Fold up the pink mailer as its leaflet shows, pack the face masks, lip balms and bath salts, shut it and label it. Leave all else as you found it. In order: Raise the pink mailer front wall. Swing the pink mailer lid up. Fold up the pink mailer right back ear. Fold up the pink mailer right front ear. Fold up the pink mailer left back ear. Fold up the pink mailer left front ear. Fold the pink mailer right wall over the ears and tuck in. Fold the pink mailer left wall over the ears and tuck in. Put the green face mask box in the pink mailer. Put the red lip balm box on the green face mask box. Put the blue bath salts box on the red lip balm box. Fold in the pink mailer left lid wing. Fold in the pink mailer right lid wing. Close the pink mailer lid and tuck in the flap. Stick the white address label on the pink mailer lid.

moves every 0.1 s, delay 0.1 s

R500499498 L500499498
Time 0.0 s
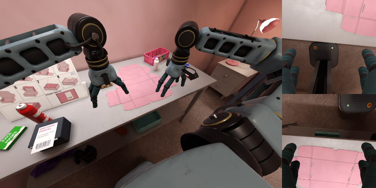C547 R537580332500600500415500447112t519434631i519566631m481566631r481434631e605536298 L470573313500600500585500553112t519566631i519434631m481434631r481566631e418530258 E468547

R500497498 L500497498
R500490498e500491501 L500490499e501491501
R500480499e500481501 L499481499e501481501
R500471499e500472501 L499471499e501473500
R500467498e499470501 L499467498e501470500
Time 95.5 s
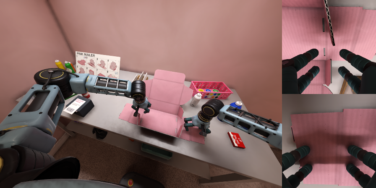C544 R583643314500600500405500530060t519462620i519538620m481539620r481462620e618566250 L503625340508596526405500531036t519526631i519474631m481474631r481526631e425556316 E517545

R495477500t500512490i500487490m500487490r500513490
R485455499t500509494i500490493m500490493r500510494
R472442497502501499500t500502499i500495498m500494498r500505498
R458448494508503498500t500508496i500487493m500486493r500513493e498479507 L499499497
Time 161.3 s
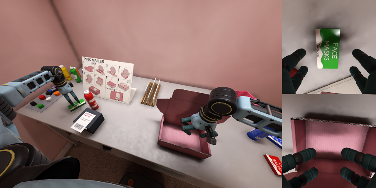C545 R563611295500600500402500519037t519473611i519526611m481526611r481474611e621556245 L380629362500600500429500571082t519549631i519451631m481451631r481548631e389559287 E517545

L501529498
L501517498
hold
L501503499
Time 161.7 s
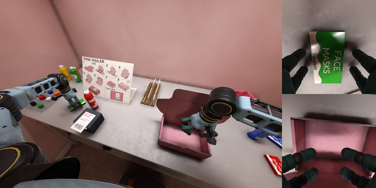C545 R563611295500600500402500519037t519473611i519526611m481526611r481474611e621556245 L380640362500600500430500571082t519549631i519451631m481451631r481548631e390562289 E517545

hold
hold
hold
hold
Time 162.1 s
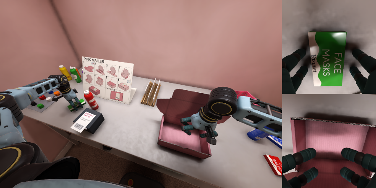C545 R563611295500600500402500519037t519473611i519526611m481526611r481474611e621556245 L380641362500600500430500571082t519549631i519451631m481451631r481548631e390562289 E517545

hold
L501498499
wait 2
Lt500488500i500512500m500512500r500489500
hold
Lt500488500i500511500m500511500r500489500
Lt500499500i500501500m500501500r500499500
Lt500495499i500507499m500507499r500493499
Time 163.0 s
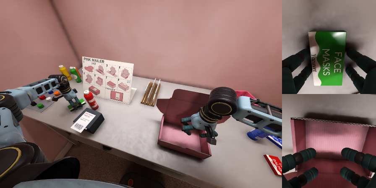C545 R563611295500600500402500519037t519473611i519526611m481526611r481474611e621556245 L380641362500600500430500571060t519538631i519461631m481461631r481539631e390562289 E517545

Lt500495499i500508499m500508499r500493499
hold
Lt500495500i500507500m500506500r500494500
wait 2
Rt500499502i500502502m500502502r500498502
Rt500490511i500511511m500510511r500489511
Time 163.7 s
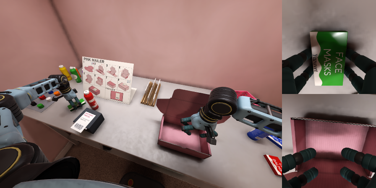C545 R563611295500600500402500519037t519473611i519526611m481526611r481474611e621556245 L380641362500600500430500571054t519535631i519465631m481465631r481535631e390562289 E517545

Rt500477518i500525519m500525519r500475519
Rt500468517i500534518m500534518r500466518
Rt500474510i500529511m500529511r500471511
Ri500516504m500516504r500484504
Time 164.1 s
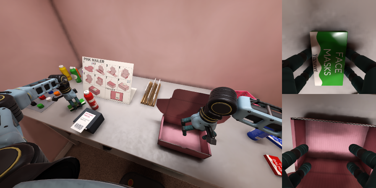C545 R563611295500600500402500519079t519452628i519547628m481547628r481453628e621556245 L380641362500600500430500571054t519535631i519464631m481465631r481535631e390562289 E517545

Rt500492500i500508500m500509500r500491500
hold
hold
R522502493t500512500i500489500m500489500r500512500 L501484498
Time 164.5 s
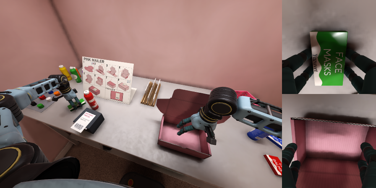C545 R563611295500600500402500519112t519435631i519565631m481565631r481435631e621556245 L380641362500600500430500571054t519535631i519464631m481465631r481535631e390562289 E517545

R544505487t500512500m500488500 L503469494
R564507481500501500500t500511500i500489500m500489500r500512500 L510457481500499500500
R572507478t500510499i500490499m500490499r500510499 L519452464500498500500
R574507477t500511500i500490500m500490500r500511500 L526455449500497500500
